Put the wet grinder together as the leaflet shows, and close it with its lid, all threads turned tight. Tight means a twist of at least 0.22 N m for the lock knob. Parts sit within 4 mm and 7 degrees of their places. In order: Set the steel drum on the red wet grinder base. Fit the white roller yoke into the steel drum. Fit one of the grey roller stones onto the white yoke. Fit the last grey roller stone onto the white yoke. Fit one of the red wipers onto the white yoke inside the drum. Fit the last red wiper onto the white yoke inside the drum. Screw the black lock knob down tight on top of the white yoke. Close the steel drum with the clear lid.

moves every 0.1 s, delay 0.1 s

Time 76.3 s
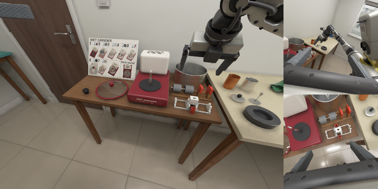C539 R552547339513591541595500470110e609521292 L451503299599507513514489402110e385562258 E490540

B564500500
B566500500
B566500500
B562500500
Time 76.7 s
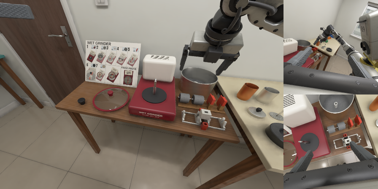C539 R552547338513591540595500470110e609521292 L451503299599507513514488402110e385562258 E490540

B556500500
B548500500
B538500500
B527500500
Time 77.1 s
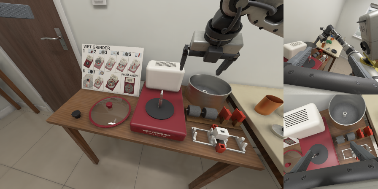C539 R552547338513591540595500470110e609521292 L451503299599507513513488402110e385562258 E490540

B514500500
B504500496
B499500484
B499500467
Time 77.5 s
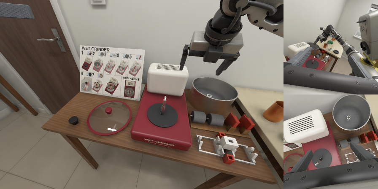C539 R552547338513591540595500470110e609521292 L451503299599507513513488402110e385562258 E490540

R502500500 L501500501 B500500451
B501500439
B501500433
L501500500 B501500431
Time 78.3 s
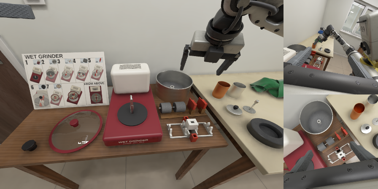C539 R552547338512591540595500470110e609521292 L451503299599507513513488402110e385562258 E490540

hold
R498500500 L498500499
hold
hold
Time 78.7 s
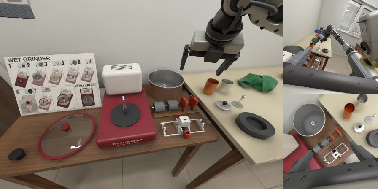C539 R552547338512591540595500470110e609521292 L451503299599507513513488402110e385562258 E490540

hold
E503500
E518503
E540507
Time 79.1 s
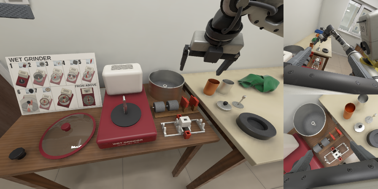C539 R553547338513591540595500469110e609521291 L451503299599507512513488402110e385562258 E491540

E555510
E551509
hold
hold
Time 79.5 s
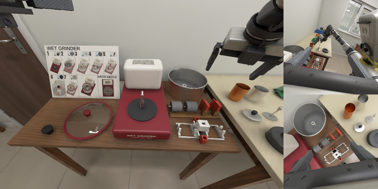C541 R573546326521591537587500451110e619520269 L466502308599507492493488401110e393561281 E502542

hold
hold
hold
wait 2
R500503507500499500460
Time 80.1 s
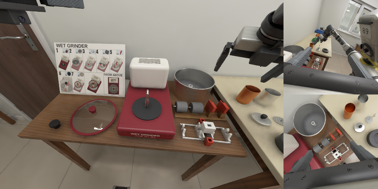C542 R576546324522591536586500448110e620520265 L468502309599507489490488401110e394561285 E504542

R500507515499497500460
R501514528498494500460
R501520540498490500484
R501524549498487501500
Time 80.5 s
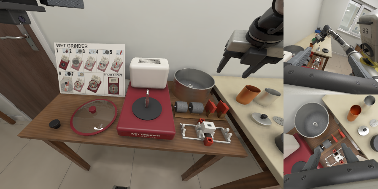C542 R576550332519591536589499454055e619522268 L468502309599507489490488401110e394561285 E504542

R501526553497484501500
R501528553497482501500
R500529553498481500500
R501530553499482500500
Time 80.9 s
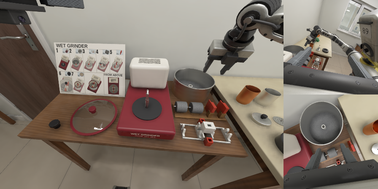C542 R577562354510593535597499476055e613526277 L468502309599507489490488401110e394561285 E504542

R501531552499482501500
R501533548500483501500
R500534544500485501500
R500533534501488500500
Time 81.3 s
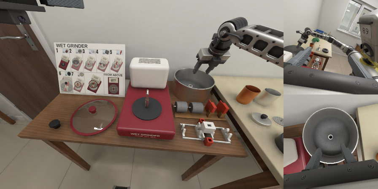C542 R577575375500594534600500501055e603532288 L468502309599507489490488401110e394561285 E504542

R500529524501491500500
R500521513501494500500
R499514506
R500507502
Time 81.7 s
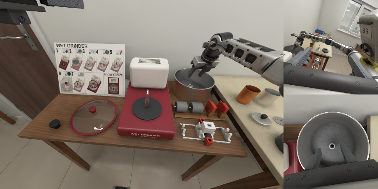C542 R577586383496594534599500512055e593537294 L468502309599507489490488401110e394561285 E504542

hold
hold
hold
R500508500500499501500
R499518500
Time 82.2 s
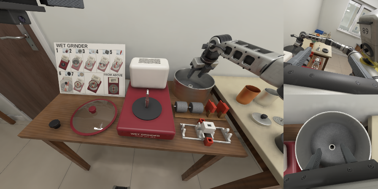C542 R577588384496594534599500512055e593538294 L468502309599507489490488401110e394561285 E504542

R500529500
R500533501
R500535500
R499531500
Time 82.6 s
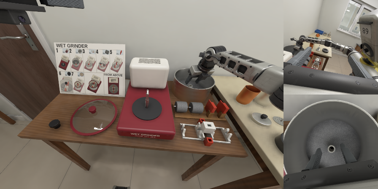C542 R577600384495594534599501513055e592543294 L468502309599507489490488401110e394561285 E504542

R500522500
R500514500500500500460
R500507500500500500460
R500503500500500500460
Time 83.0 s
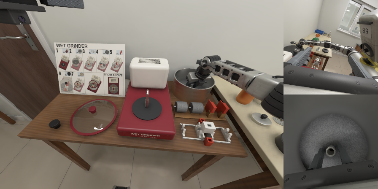C542 R577609384495594534599501513026e590548294 L468502309599507489490488401110e394561285 E504542

hold
hold
R499496500
R499490500
R499479500
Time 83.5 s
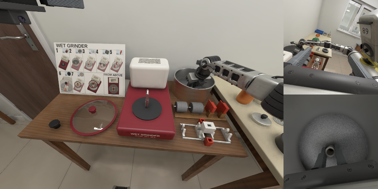C542 R577609384495594534599500513024e590548294 L468502309599507489490488401110e394561284 E504542

R499464501
R500447502
R499434500
R500431499
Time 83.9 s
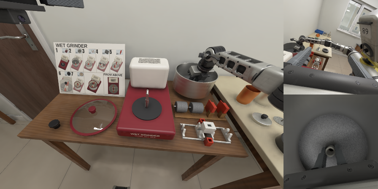C542 R577596383495594533599501513024e591543294 L468502309599507489490488401110e394561284 E504542

R497431498
R494435495
R490436491
R484439484e505472495
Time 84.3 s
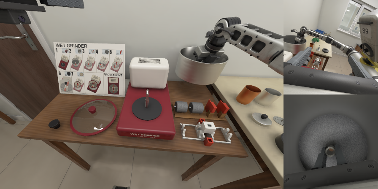C542 R575571382495594533599501513024e593532294 L468502309599507489490488401110e394561284 E504542

R478443478e508474491
R471451472e509478490
R466458469e507482492
R461467466e505486493
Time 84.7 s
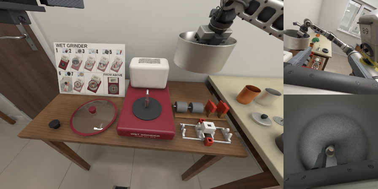C542 R565552372495594533599500513024e595522291 L468502309599507489490488401110e394561284 E504542

R458474464501500500500e503487494
R455481463e500491497
R454486464e496492500
R453492465e492493503
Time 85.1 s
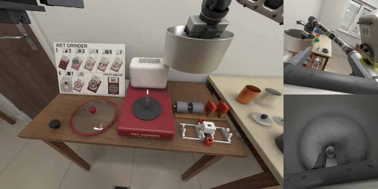C542 R548545358496594533599500513024e596517289 L468502309599507489490488401110e394561284 E504542

R452497466e488494506
R451500468e484495508
R451504469e480496510
R452510471e477497511
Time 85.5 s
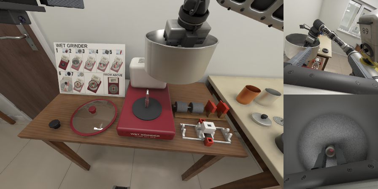C542 R528546344496594533599500513024e592516292 L468502309599507489490488401110e394561284 E504542

R453514474e474499512
R460518480e476503511
R469520485e480506509
R483517491e490506505
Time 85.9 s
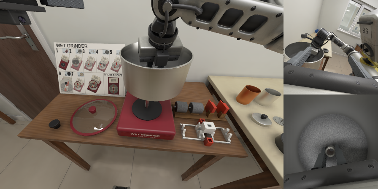C542 R510555335495594534599500513024e582516297 L468502309599507489490488401110e394561284 E504542

R492509496e494504503
R499501499e498501501
Re500500500
R501494499
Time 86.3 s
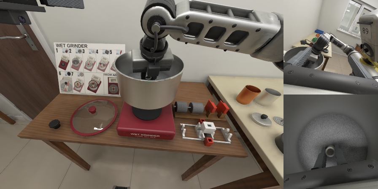C542 R506561333495594533599500513024e578519299 L468502309599507489490488401110e394561284 E504542

hold
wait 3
R500493498
R500493498501500500500
hold
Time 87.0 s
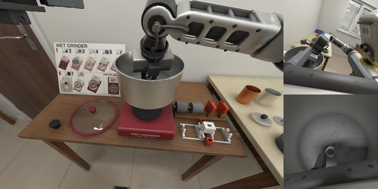C542 R506561333495594533599500513024e578520299 L468502309599507489490488401110e394561284 E504542

hold
R500500499500500500500e499499500
R500506499e501502500
R500512499e500505501
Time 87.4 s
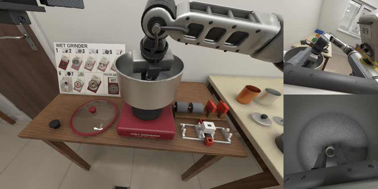C542 R506562333496594533599500513024e578520299 L468502309599507489490488401110e394561284 E504542

R500514498500500500500e501507501
R500515498e501507501
R500514499e501507501
R500514498e500507501
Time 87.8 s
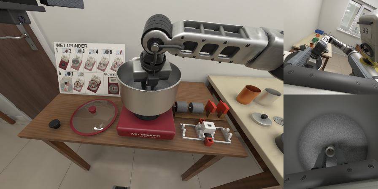C542 R506571333496594533599500513024e579523299 L468502309599507489490488401110e394561284 E504542

R500515498e500508501
R500515498e499508501
R500514499e499508501
R500514498e499509501
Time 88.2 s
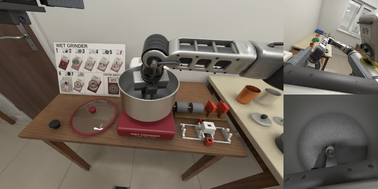C542 R506580333496594533599500513024e579528300 L468502309599507489490488401110e394561284 E504542

R500514499e501506500
R500514498e501507500
R500511498e500505500
R500506498e500502500
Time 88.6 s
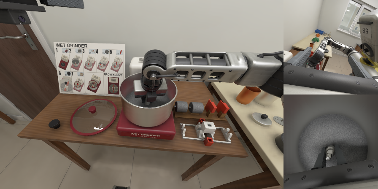C542 R506588333496594533599500513024e579532300 L468502309599507489490488401110e394561284 E504542

R500502499e500501500
R500498499e500499500
Re500499500
hold
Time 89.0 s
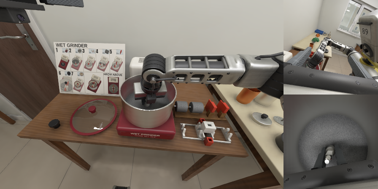C542 R506590333496594533599500513024e579533300 L468502309599507489490488401110e394561285 E504542

hold
R500503500500500500526
hold
hold
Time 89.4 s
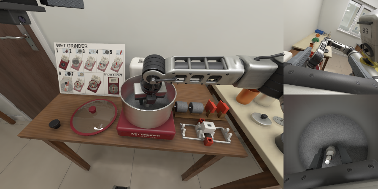C542 R506590334496594533599500513050e579534300 L468502309599507489490488401110e394561285 E504542

hold
R501499499
R500493499
R500484500
R501471500
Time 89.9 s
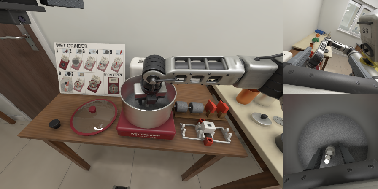C542 R506589333496594533599500513050e579533300 L468502309599507489490488401110e394561285 E504542

R503460499500501500500
R510450495500503500500
R520447491500504500500
R534455486500504500500
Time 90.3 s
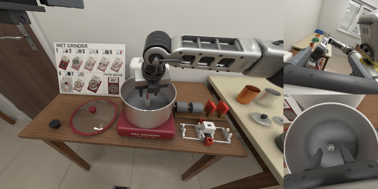C542 R508574333496594533599500511050e581526299 L468502309599507489490488401110e394561285 E504542

R545468481500505500525
R553485477500505499500e547493472
R557499476499505499500
R557510476499506500500
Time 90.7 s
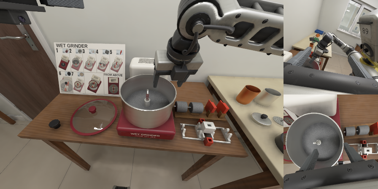C542 R526559325498594534600500504075e596519291 L468502309599507489490488401110e394561285 E504542

R556517477500506500500
R554525478500505500500
R552530479500505500500
R548536482499505499500
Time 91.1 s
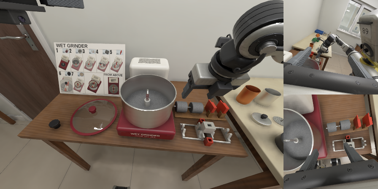C542 R549565315501594534600500497075e616525273 L468502309599507489490488401110e394561285 E504542

R542539485499505499500
R530539490500504500500
R519534495
R509525499500501500500
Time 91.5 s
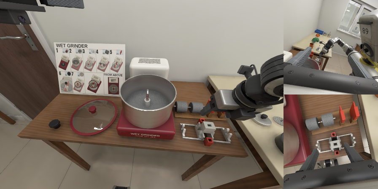C542 R567581309503594534599500490075e627534253 L468502309599507489490488401110e394561285 E504542

R504516501
R501508501
hold
hold
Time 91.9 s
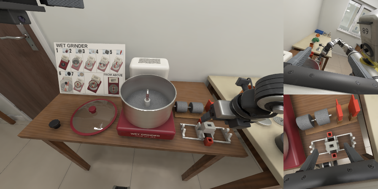C542 R569589309503594534599500489075e628536251 L468502309599507489490488401110e394561285 E504542

hold
hold
hold
R500500501
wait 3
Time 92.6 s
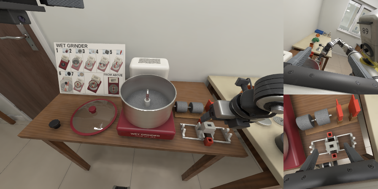C542 R569589309503594534599500489075e628536251 L468502309599507489490488401110e394561285 E504542

R500505500
R500511501500501499500e500500503
R500519502e499503504
R500523503e500505503
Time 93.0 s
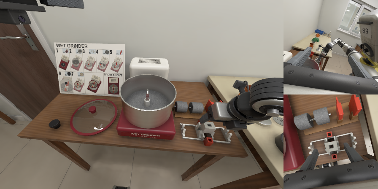C542 R569592310504594534599500488075e627537251 L468502309599507489490488401110e394561285 E504542

R500524502
R500519503
R501513502
R501508501500500500460
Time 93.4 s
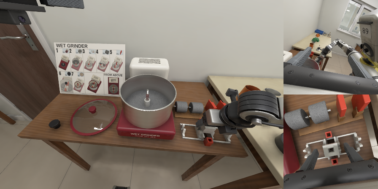C542 R569601311505594534599499488075e627539253 L468502309599507489490488401110e394561285 E504542

R500504500500500500460
R500502500500500500460
R500501500500500500460
R500501500500500500490
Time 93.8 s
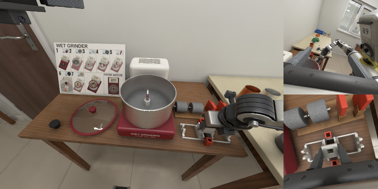C542 R570603311505594534599499488039e627540253 L468502309599507489490488401110e394561285 E504542

R500501500500500500490
R500501500500500500490
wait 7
R500493500
R500484500
R500468501
R500454501
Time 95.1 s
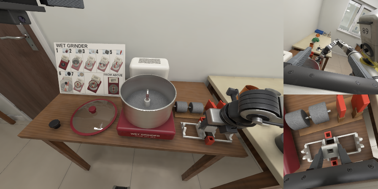C542 R570599311505594534599499488039e627539253 L468502309599507489490488401110e394561285 E504542

R499444500
R497441501500499500500e499480503
R493440503
R488441505
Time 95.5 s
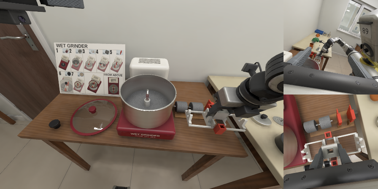C542 R569575311504594534599500489039e627532253 L468502309599507489490488401110e394561285 E504542

R480445507500499500500
R472450510
R462458514e472471540
R454467517
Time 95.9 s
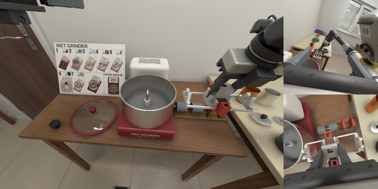C542 R559552314504594534599500490039e621523264 L468502309599507489490488401110e394561285 E504542

R448479519501499500500
R445488520
R444497521500499501500
R443503520
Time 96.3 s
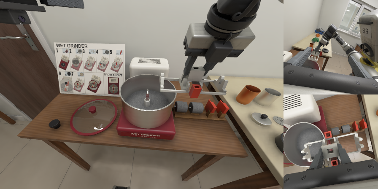C542 R537544322504594534600499491039e604513282 L468502309599507489490488401110e394561285 E504542

R445509520
R449513519501499500500
R457514516
R467514512
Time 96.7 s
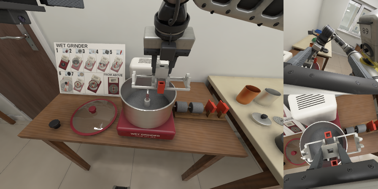C542 R514548330503594534600499492039e584511294 L468502309599507489490488401110e394561285 E504542

R479512508
R489510504
R496505502
hold
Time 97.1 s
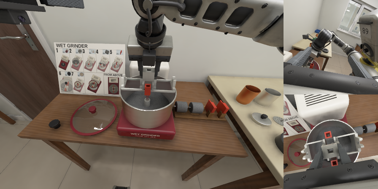C542 R506553333503594534600500492039e574513298 L468502309599507489490488401110e394561285 E504542

R500500500
hold
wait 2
R501503500
R502508500
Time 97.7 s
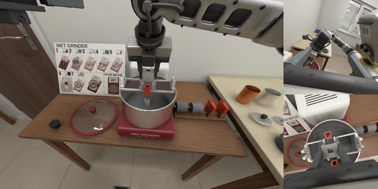C542 R506553333503594534600500492039e574513298 L468502309599507489490488401110e394561285 E504542

R502514500
R501518500
R500520500
R500521500
